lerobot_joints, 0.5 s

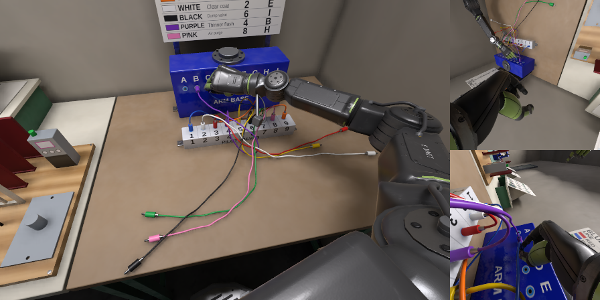R joints 62 59 -67 87 140 -16 -106, 643 -252 131, 80 15 -58, 20 85 49, 1, tips 16 36 124, 16 59 125, 7 45 62, -10 43 56, -22 42 51. L joints 133 11 -121 23 -33 89 53, 634 165 483, 81 2 -59, 38 75 54, 14, tips 15 -26 124, 15 -68 126, 6 -43 74, -10 -40 66, -21 -39 60. Torso joints 389. Base. Head -26 49. Camera 93 -35 505, 59 -29 -75, -44 -90 0
{"right_j1.pos": 62.2, "right_j2.pos": 59.5, "right_j3.pos": -67.4, "right_j4.pos": 87.1, "right_j5.pos": 139.8, "right_j6.pos": -16.0, "right_j7.pos": -106.2, "right_grip.pos": 1, "right_thumb_x.pos": 15.6, "right_thumb_y.pos": 36.2, "right_thumb_z.pos": 123.7, "right_index_x.pos": 15.7, "right_index_y.pos": 58.9, "right_index_z.pos": 125.2, "right_middle_x.pos": 6.7, "right_middle_y.pos": 45.0, "right_middle_z.pos": 62.4, "right_ring_x.pos": -9.9, "right_ring_y.pos": 43.4, "right_ring_z.pos": 55.7, "right_little_x.pos": -22.0, "right_little_y.pos": 42.3, "right_little_z.pos": 50.9, "left_j1.pos": 133.2, "left_j2.pos": 10.8, "left_j3.pos": -121.2, "left_j4.pos": 23.5, "left_j5.pos": -32.7, "left_j6.pos": 89.1, "left_j7.pos": 52.6, "left_grip.pos": 15, "left_thumb_x.pos": 15.1, "left_thumb_y.pos": -26.1, "left_thumb_z.pos": 124.2, "left_index_x.pos": 15.2, "left_index_y.pos": -67.6, "left_index_z.pos": 125.5, "left_middle_x.pos": 6.2, "left_middle_y.pos": -43.2, "left_middle_z.pos": 74.0, "left_ring_x.pos": -9.5, "left_ring_y.pos": -40.0, "left_ring_z.pos": 65.8, "left_little_x.pos": -21.4, "left_little_y.pos": -38.8, "left_little_z.pos": 59.8, "t1.pos": 389.2, "forward.pos": 0.0, "left.pos": 0.0, "turn_left.pos": 0.0, "pan.pos": -25.9, "tilt.pos": 48.8}

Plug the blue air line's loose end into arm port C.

{"right_j1.pos": 61.8, "right_j2.pos": 56.7, "right_j3.pos": -65.1, "right_j4.pos": 81.3, "right_j5.pos": 140.2, "right_j6.pos": -19.8, "right_j7.pos": -108.0, "right_grip.pos": 0, "right_thumb_x.pos": 17.5, "right_thumb_y.pos": 63.5, "right_thumb_z.pos": 111.7, "right_index_x.pos": 21.0, "right_index_y.pos": 32.8, "right_index_z.pos": 113.4, "right_middle_x.pos": 6.6, "right_middle_y.pos": 44.8, "right_middle_z.pos": 63.1, "right_ring_x.pos": -10.1, "right_ring_y.pos": 43.2, "right_ring_z.pos": 55.4, "right_little_x.pos": -21.6, "right_little_y.pos": 42.4, "right_little_z.pos": 50.9, "left_j1.pos": 132.5, "left_j2.pos": 10.0, "left_j3.pos": -121.2, "left_j4.pos": 21.6, "left_j5.pos": -32.6, "left_j6.pos": 89.7, "left_j7.pos": 52.1, "left_grip.pos": 15, "left_thumb_x.pos": 15.9, "left_thumb_y.pos": -25.4, "left_thumb_z.pos": 124.4, "left_index_x.pos": 15.1, "left_index_y.pos": -67.9, "left_index_z.pos": 125.3, "left_middle_x.pos": 6.3, "left_middle_y.pos": -43.2, "left_middle_z.pos": 74.1, "left_ring_x.pos": -9.6, "left_ring_y.pos": -40.0, "left_ring_z.pos": 65.7, "left_little_x.pos": -21.4, "left_little_y.pos": -38.8, "left_little_z.pos": 59.6, "t1.pos": 389.2, "forward.pos": -0.1, "left.pos": 0.0, "turn_left.pos": 0.0, "pan.pos": -25.8, "tilt.pos": 48.8}
